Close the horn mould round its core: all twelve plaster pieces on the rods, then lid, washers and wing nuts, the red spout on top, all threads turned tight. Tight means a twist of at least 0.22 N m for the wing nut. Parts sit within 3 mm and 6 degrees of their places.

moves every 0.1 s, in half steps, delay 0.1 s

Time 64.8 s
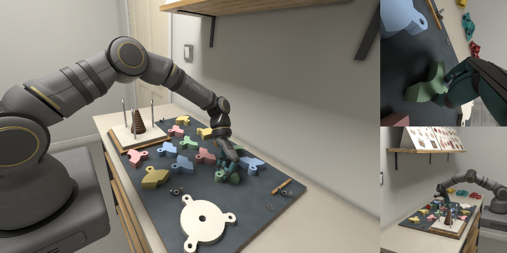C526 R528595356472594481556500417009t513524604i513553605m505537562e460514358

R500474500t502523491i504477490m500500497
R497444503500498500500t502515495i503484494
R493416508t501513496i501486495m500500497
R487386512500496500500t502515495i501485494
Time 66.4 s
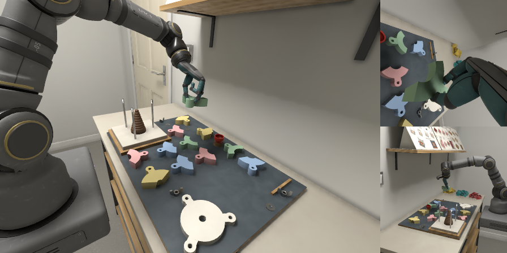C526 R499543385489594469594500467009t514524604i513552605m505538553e430485345

R444500573504426501500
R450498575504426501500
R456498577504426501500
R460498577504424501500
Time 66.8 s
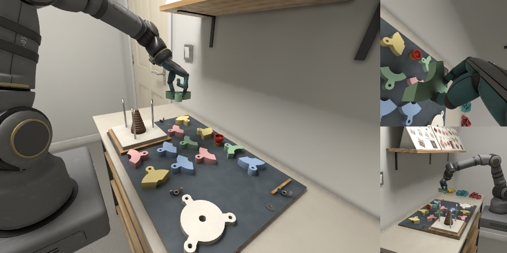C526 R488543399505595469599500514009t514524604i513552605m505538553e426481339

R463500576503424503500
R466500573503426503500
R466502566503426503500
R469502559504426501500
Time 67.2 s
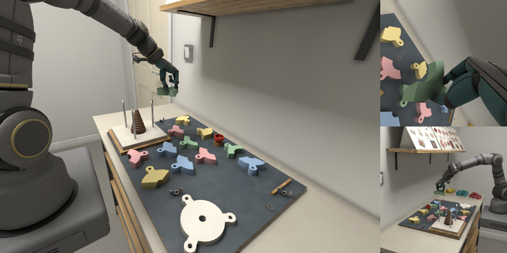C526 R481543414517595475581501559009t514524604i513552605m505538553e425480337

R469504553504426501500
R468506544503424503500
R468508535503424503500
R465508523503426503500
